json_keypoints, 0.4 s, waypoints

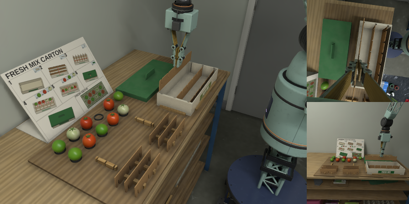R 577 188 168, 2 0 -100, -100 0 -2, 2. Base. Camera 161 1184 695, 39 -72 -58, -88 -48 1
{"arm": {"points": [574.0, 187.8, 288.4, 587.7, 187.7, 168.7, 565.8, 187.7, 168.2]}, "base": [0.0, 0.0, 0.000]}

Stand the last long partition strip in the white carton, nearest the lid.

{"arm": {"points": [572.7, 172.7, 274.2, 585.3, 169.0, 154.5, 565.3, 169.0, 154.1]}, "base": [-0.1, -0.1, 0.000]}
